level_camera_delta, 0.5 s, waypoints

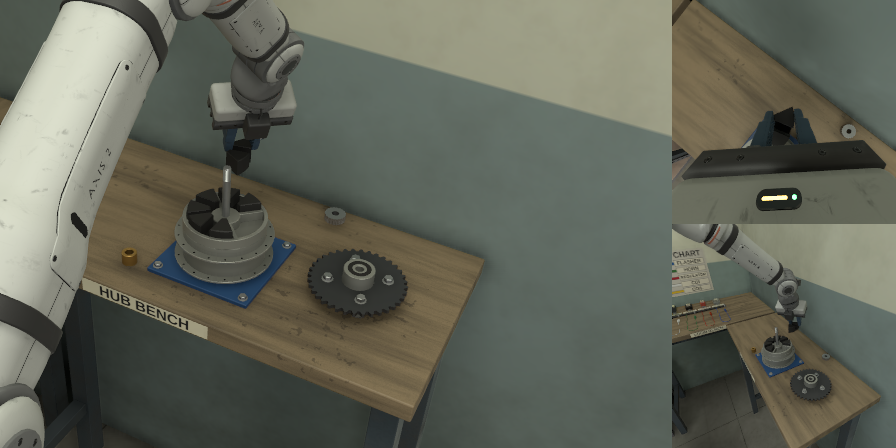R -72 627 1050, -15 88 44, 95 0 33, 28. Camera 1581, 6 59 81, 99 -11 0

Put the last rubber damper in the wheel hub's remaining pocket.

R534501392500531500494
